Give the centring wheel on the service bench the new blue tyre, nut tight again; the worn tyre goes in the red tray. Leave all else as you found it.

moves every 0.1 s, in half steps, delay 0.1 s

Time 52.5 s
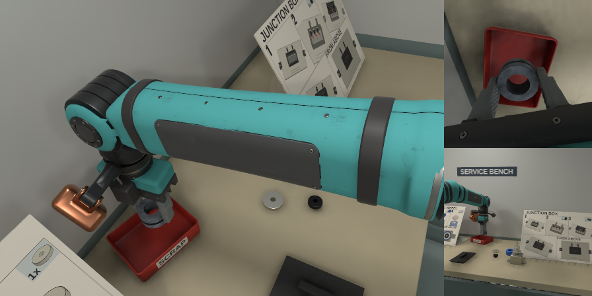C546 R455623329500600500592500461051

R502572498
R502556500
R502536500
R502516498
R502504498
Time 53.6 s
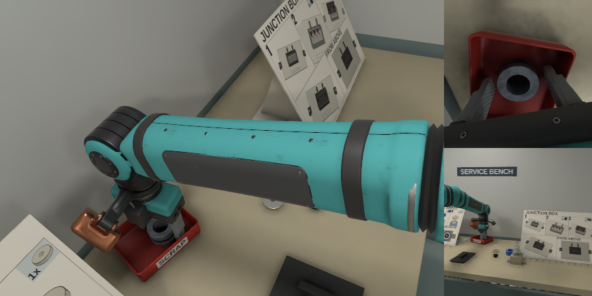C546 R455636329500600500592500461070

R502480498502500500500
R502450498
R513420505
R532404514504500498500
R560410529
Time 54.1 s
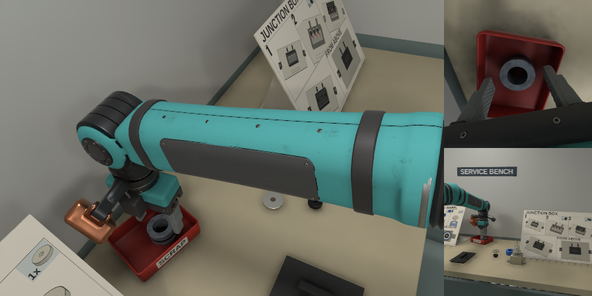C546 R456628330500600501592500461070

R587430542506500497500
R609454552506500497500
R619474557506500497500
R622488558506500497500
R622498558506502497500
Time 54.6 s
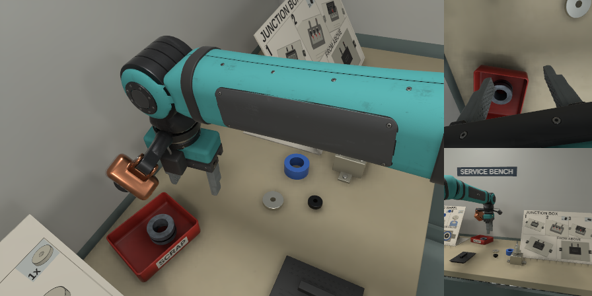C546 R476616340502600504592500461070

R624498558508502497500
R624498558508500497500
R624498560507500495500
R624500560505500495500
R618508559505500495500
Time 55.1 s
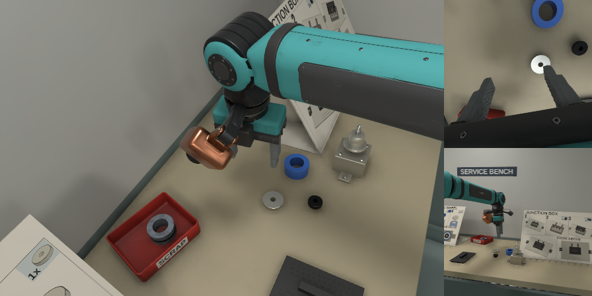C546 R503615353503600509592500460070

R609522552506500497500
R587538542508500497500
R559552525508500497500
R532548512
R513530505504500498500
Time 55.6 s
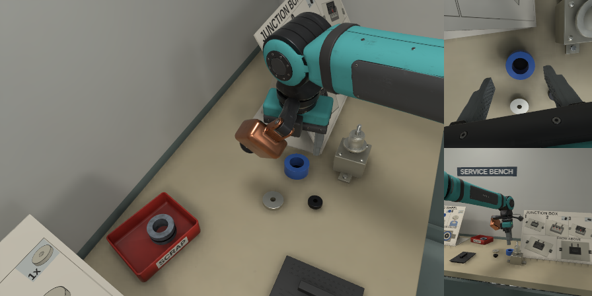C546 R523622363505599513592500461070

hold
R502500498
hold
hold
hold
R500530498
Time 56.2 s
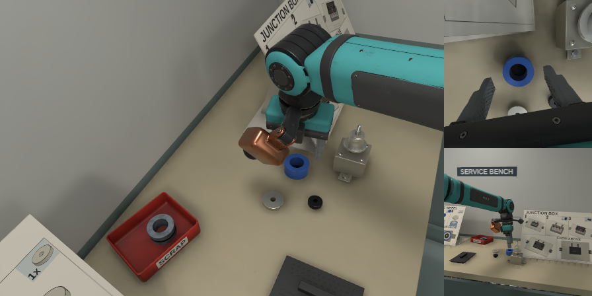C546 R524625363506599514592500460070

R500558498
R500570498
R502554498
R502530496
hold
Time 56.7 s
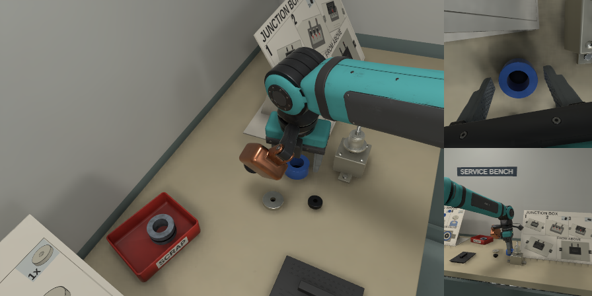C546 R524636363506599514592500460070

R502500498
hold
hold
R502496498500500500460
R502496498500500500460
R500498498500500500460
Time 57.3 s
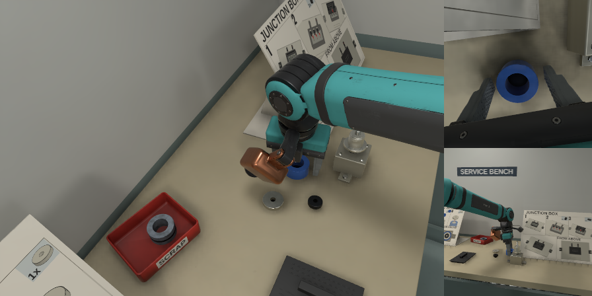C546 R524637363506599514592500460068

R500498498500500500460
R500498498500500500490
R502498498500500500490
R502484498500500500490
R502458498
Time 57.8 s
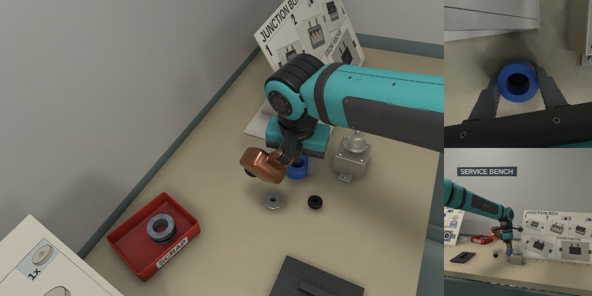C546 R524637363506599514592500460050

R506424497
R512398499
R520384500
R530380501
R548386500
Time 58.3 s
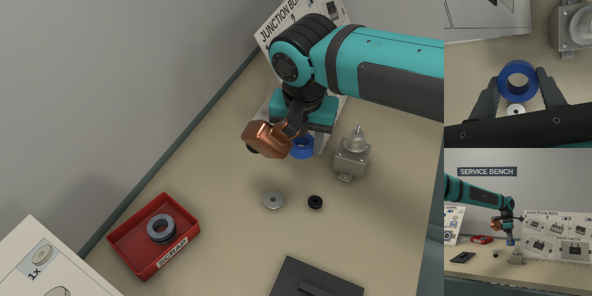C546 R526619363506599514592500461050

R568398500
R589420502
R603446502
R601474502
R585502502
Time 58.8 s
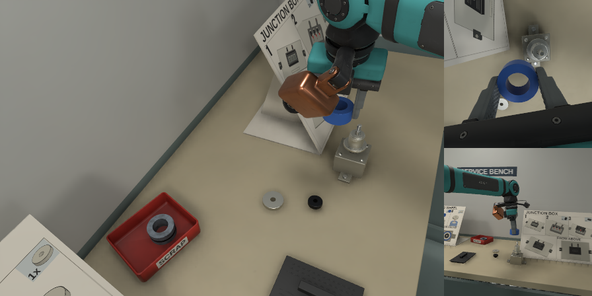C546 R543601364505599513592500461050

R557528501
R530554501
R510560499
R504552498
R502532496
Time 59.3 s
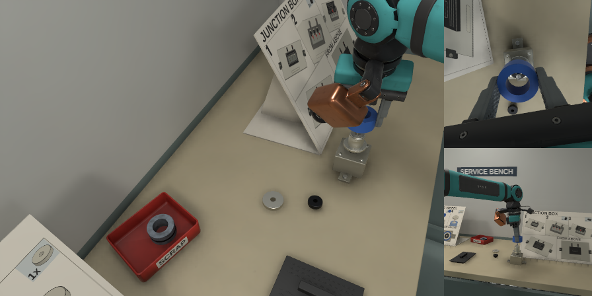C546 R552609364506599513592500460050

R502514498
hold
hold
hold
R502504498
R502510498
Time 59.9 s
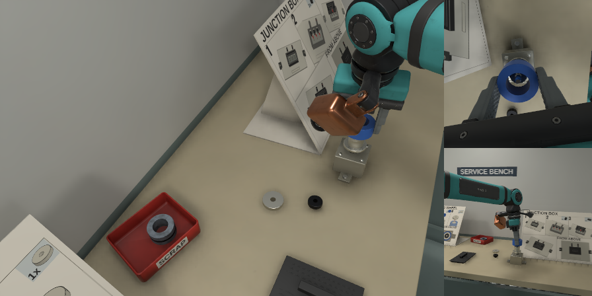C546 R552613364506599514592500460050

R502514498
R502514498
R500514498
R500512498
R502508498
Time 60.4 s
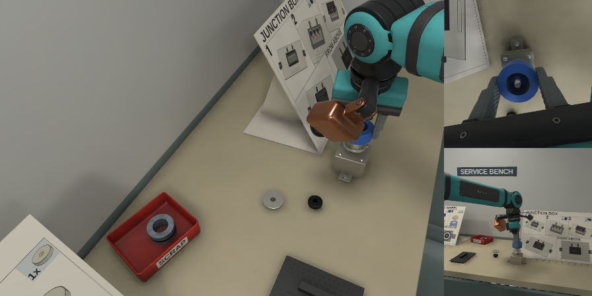C546 R552616364506599514592500460050

hold
hold
hold
R500508498
R500518498
R502522498
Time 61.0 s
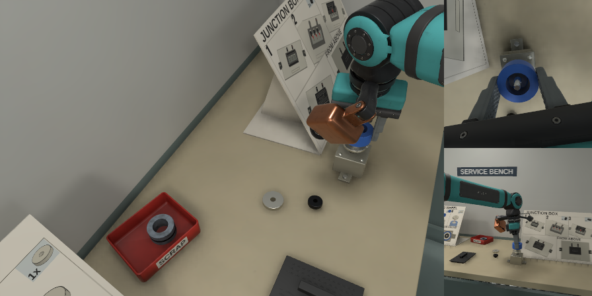C546 R552617364506599514592500460050

R502518500
hold
hold
hold
R502500498500500500517
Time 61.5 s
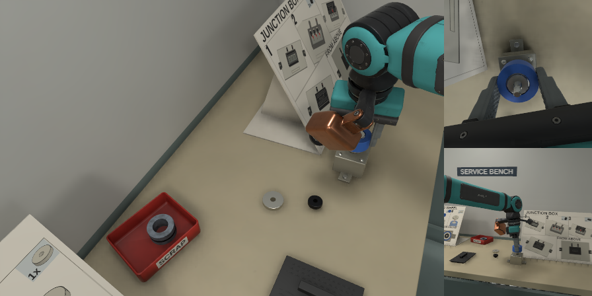C546 R552621364506599514592500460050

hold
hold
hold
R502482498
R502456498
R500434496500498502500
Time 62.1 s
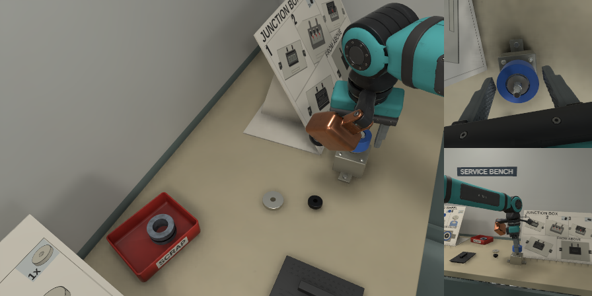C546 R552621364506599514592500460067

R493426495498492502500
R476436485494486503500
R448456472494484501500
R421476459494484503500
R401490449492484503500
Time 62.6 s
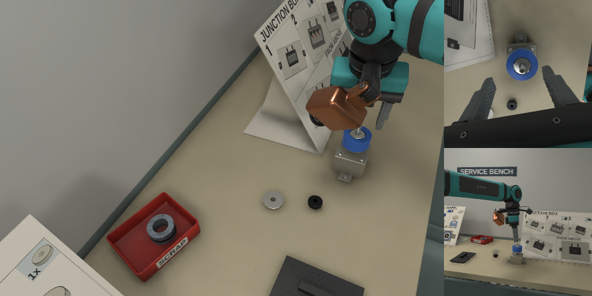C546 R548608362504599512594500467067

R393500444492482503500
R389510442492482501500
R391524444492482503500
R395540446492484503500
R408562452492484503500
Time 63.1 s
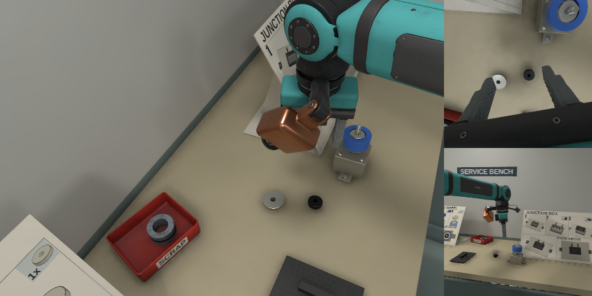C546 R525608351502600507598499479067

R425584460492484503500
R448592470492482503500
R470584481492482503500
R487560489494486501500
R498530496
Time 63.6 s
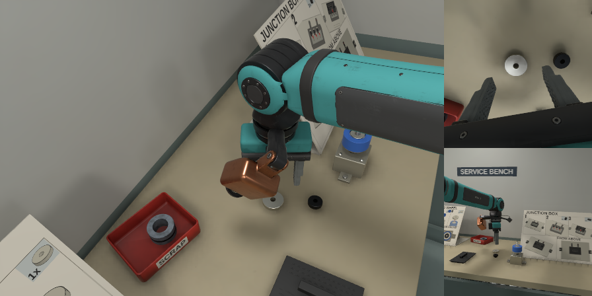C546 R509625344501600501600500492067

hold
hold
hold
R500524498
R502548498
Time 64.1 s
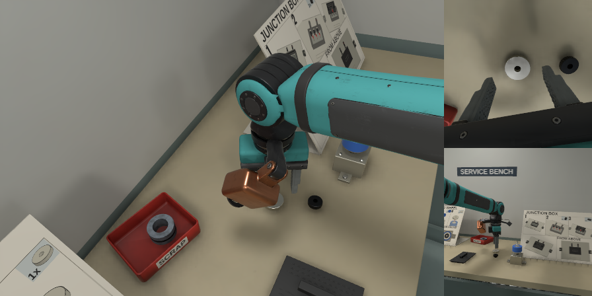C546 R509630343500600500600500495067

R502556500
R502542500
hold
R502506498
hold
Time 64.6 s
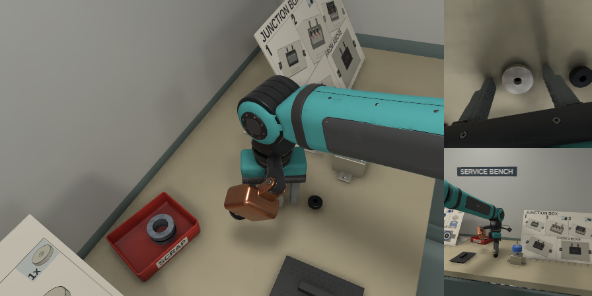C546 R509639343501600500600499495067

hold
R500498498500500502460
R500498498500500502460
R502498498500500500460
R502498498500500500490
R502482498500500500490
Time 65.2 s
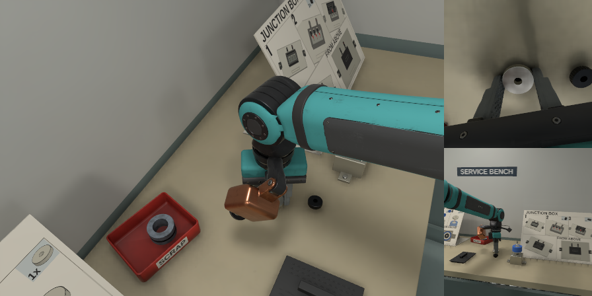C546 R509639343500600500600500495041

R502454500500500500490
R510420503
R521394508
R536386516
R555390524
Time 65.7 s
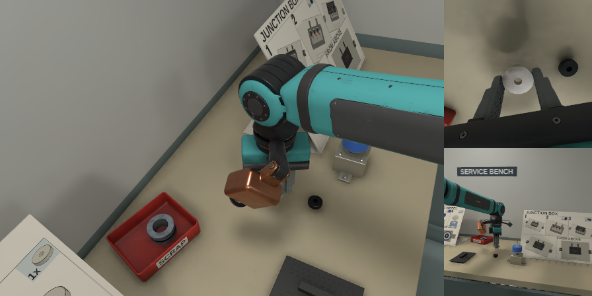C546 R510628344500600500600500495041

R574406534
R591422542
R602442549
R611460552
R615476553
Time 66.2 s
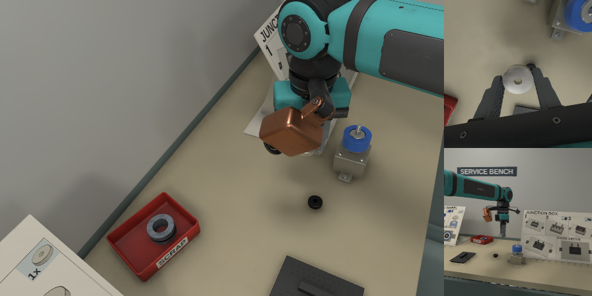C546 R526608352499600499600501495041

R617490553
R602504549
R579518537
R549520523
R525514509
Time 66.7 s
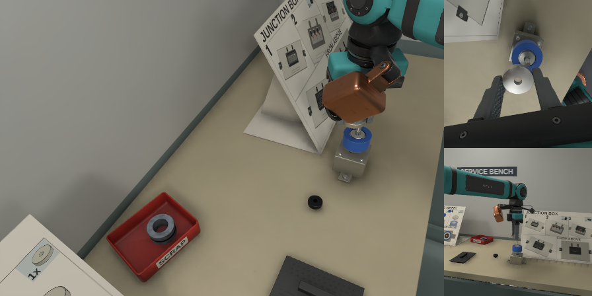C546 R549606363499600499600501495041

hold
hold
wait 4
R500498496
hold
hold
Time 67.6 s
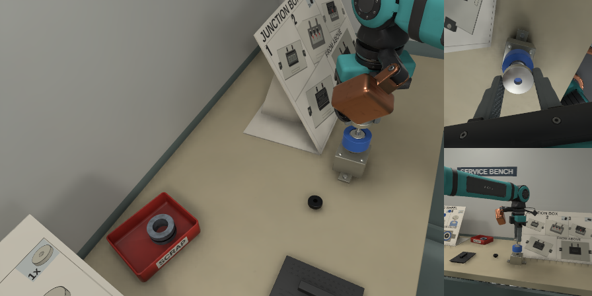C546 R552608364500600500600500495041

hold
R502508498
R502518498
R502528498
R502528498
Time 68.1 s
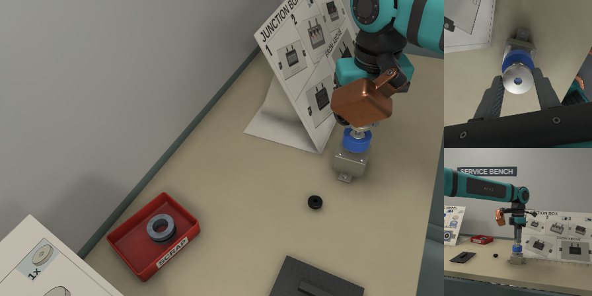C546 R552611364500600500600500495041

R502526498
R502522498
R502514498
hold
hold
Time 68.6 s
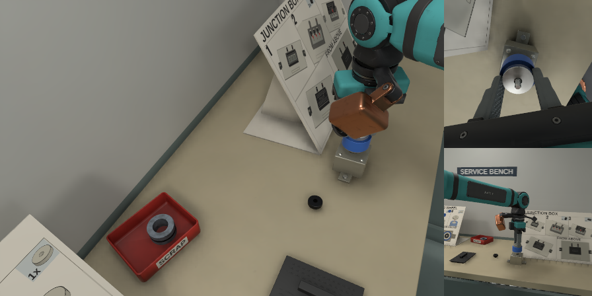C546 R552616364500600500600500495041

hold
R500498498500500500516
hold
hold
hold
R502484496
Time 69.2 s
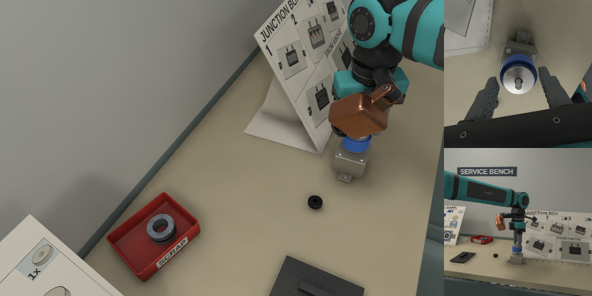C546 R552616364500600500600500495057

R502460496
R495446489500496500500
R479450474500490500500
R456466451500484500500
R435484427500482500500
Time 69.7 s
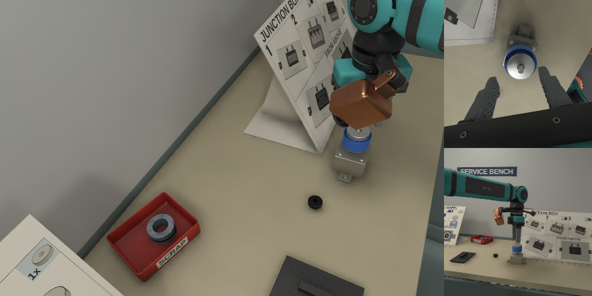C546 R550608362500600500600500499057

R423504412500482500500
R419526409500484502500
R426552418500484502500
R440578432500482502500
R458590453498482502500
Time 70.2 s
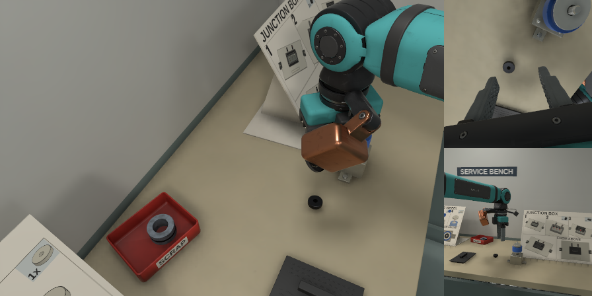C546 R533613344501600501599499512057

R477586473498482502500
R490562487498486502500
R497532494
hold
R502500498
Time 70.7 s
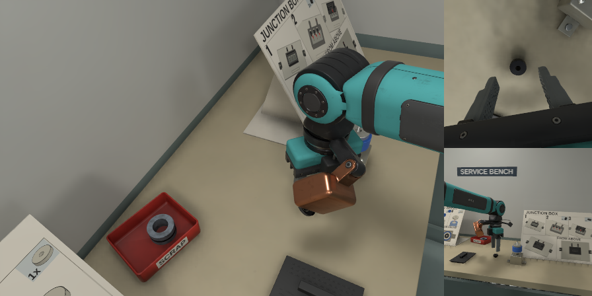C546 R529628339500600500598500522057

hold
hold
R502526500
R502554498
R502562498
R502548498
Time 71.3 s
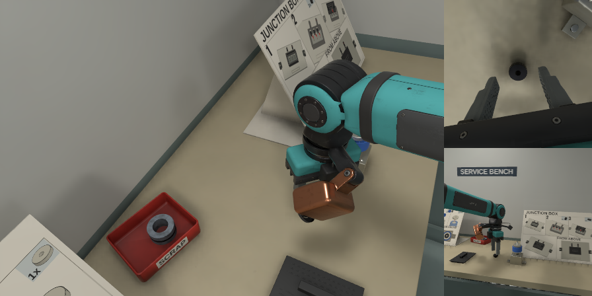C546 R529634339500600500598500522057

R502524498
hold
R502500498
hold
hold
R502498500500500500460
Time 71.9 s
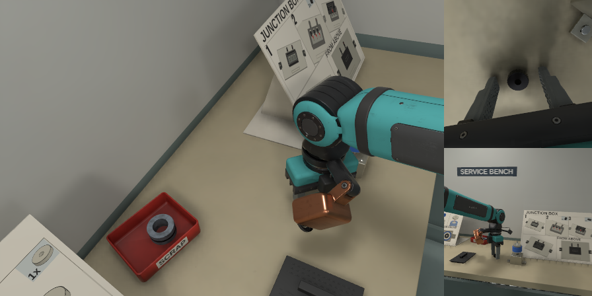C546 R529639339500600500598500522057

R502498500500500500460
R502498498500500500460
R502498498502500500490
R502482498502500500490
R502454500500502500490
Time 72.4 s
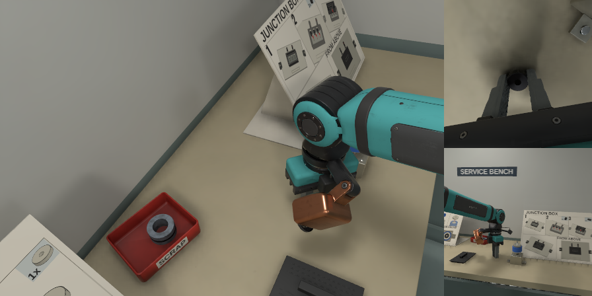C546 R529639339500600500598500522026

R504420504500504500500
R511394509500508500500
R522382520500510500500
R534384534500510500500
R550398551500508500500
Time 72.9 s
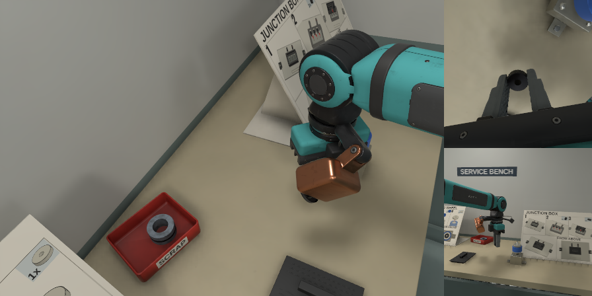C546 R531619342499600500598501517026

R564418567500508498500
R577442578500510498500
R582466585502510498500
R575490578502510498500
R559512558502508498500
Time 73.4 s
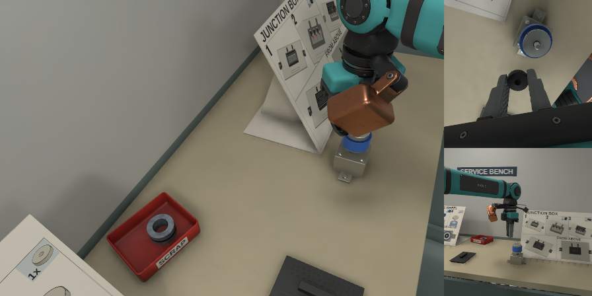C546 R546605357499600499599501511026

R536520534502508498500
R518514514502504500500
hold
hold
hold
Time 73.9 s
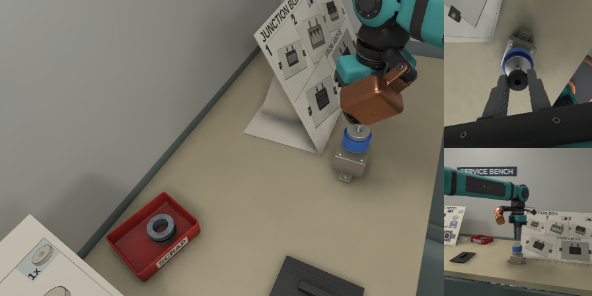C546 R552608363500600500600500507026

R502506498
R502512498
R502516498
R500516498
R500514498
R500514498
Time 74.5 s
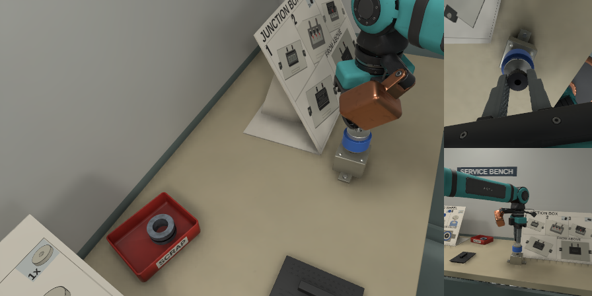C546 R552611363500600500600500507026

R502508498
R502504498
hold
hold
R502502498500546500500
R502502498500592500500
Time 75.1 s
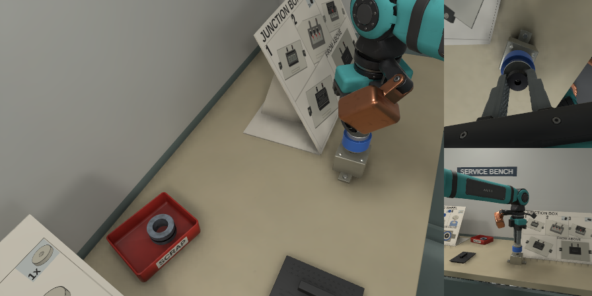C546 R552612364500600500600500507026

R502502498500626500500
R502502498500634500500
R502502500500636500500
R502502500500636500500
R502502500500636500500
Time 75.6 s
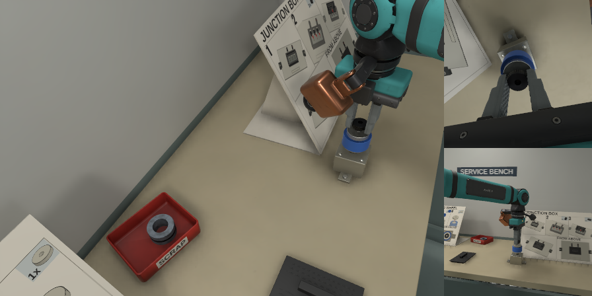C546 R552612364500600500571500430026

R502502500500638500500
R502502498500638500500
R504502498500636500500
R504502498500636500500
R504502498500636500500
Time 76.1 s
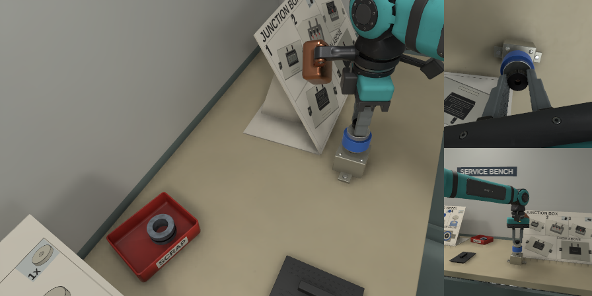C546 R552612364500600500475500403026

R504502498500636500500
R504502496500636500500
R502502496500636500500
R502502496500638500500
R502502496500638500500
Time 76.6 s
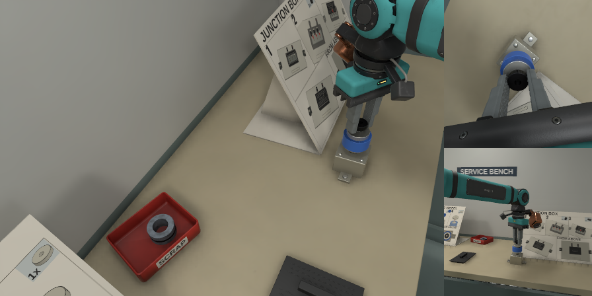C546 R552612364500600500404500473026

R502502496500636500500
R502502496500636500500
R502502496500636500500
R500502496500636500500
R500502496500636500500
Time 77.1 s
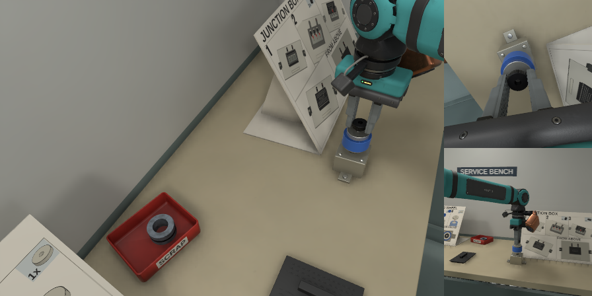C546 R552612364500600500428500569026

R500500496500636500500
R500500496500636502500
R500500498500636502500
R500500498500630502500
R500500498500590500500
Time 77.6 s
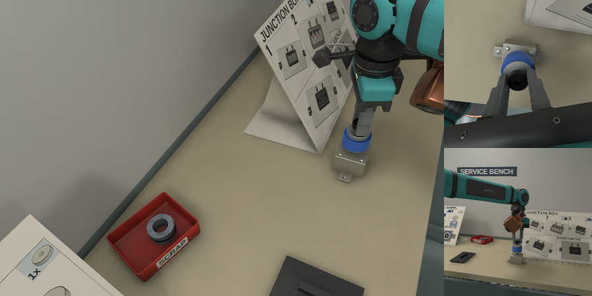C546 R552613364500600500523500597026

R500500498500546500500
hold
hold
hold
R500500498500500502510
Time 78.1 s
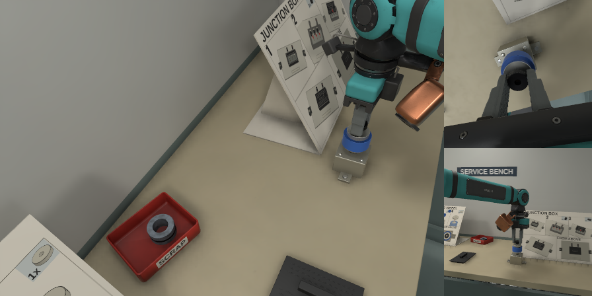C546 R552613364500600500559500580026

hold
hold
hold
R502496498500494500500
R502498498500454500500
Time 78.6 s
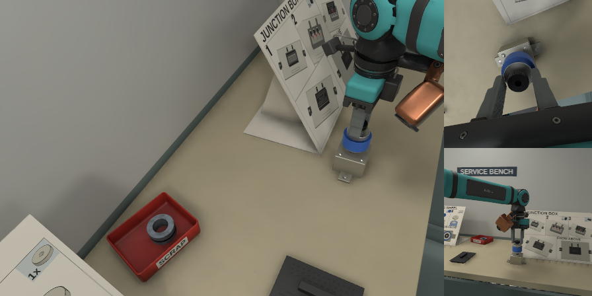C546 R552613364500600500559500580036

R502498498500410500500
R502498498500378500500
R500496498502368500500
R500496498502364500500
R502498498502364500500
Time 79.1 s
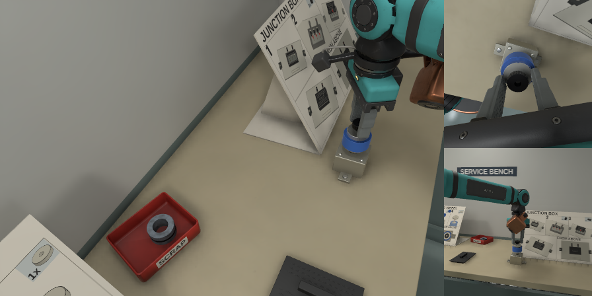C546 R552613364500600500489500599036

R502498498500364500500
R502498498500366500500
R502498498500366500500
R502498496502366500500
R502498496502364500500
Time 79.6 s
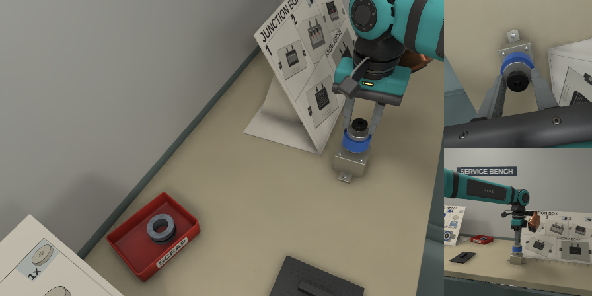C546 R552613364500600499409501541036

R502496498500364502500
R502496498500364502500
R502498498500366500500
R502498498500366500500
R502498498500366500500
